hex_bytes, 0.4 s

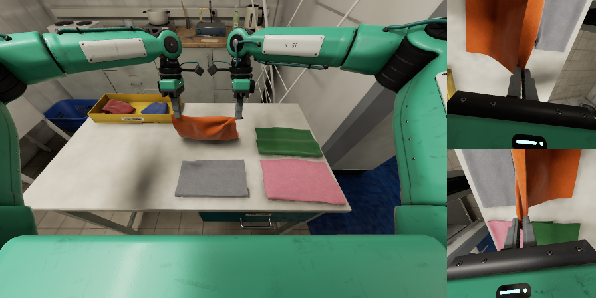R 54 344 424, 0 94 -33, 0 33 94, 6. L -168 352 438, 0 94 -35, -1 -35 -94, 4. Base. Head 0 52. Camera 1386, 0 79 62, 100 0 0

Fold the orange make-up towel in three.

80769C905800800800EE67FF95F901800800800FFF800800800800800
